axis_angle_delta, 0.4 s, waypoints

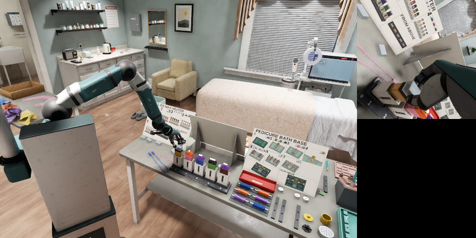R 66 -597 181, -33 -16 -93, 46 -89 -1, 21, tips 15 29 124, 21 64 125, 4 65 124. Base. Camera -899 -54 958, 77 -43 -46, -49 -87 1

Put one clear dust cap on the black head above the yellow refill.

position: 0.0 0.0 0.0; rotation: -0.22 0.75 0.63 0.7; gripper: 3.7; thumb: 0.0 -0.9 0.0; index: 0.0 1.1 0.0; middle: 0.0 0.9 0.1
base: 0.0 0.0 0.0
